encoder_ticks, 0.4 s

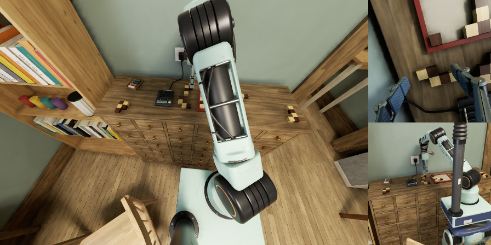R joints -32 44 -29 71 20 70 92, 607 153 67, -1 -1 -100, -100 -1 1, 91. Torso joints 425. Base. Head 6 57. Camera -9 142 547, 54 5 -84, 10 -100 0
1688,2548,1720,2858,2278,2848,3098,91,425,0,0,2048,2113,2699

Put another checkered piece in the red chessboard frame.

1694,2560,1726,2851,2286,2836,3096,91,425,0,0,2048,2113,2698
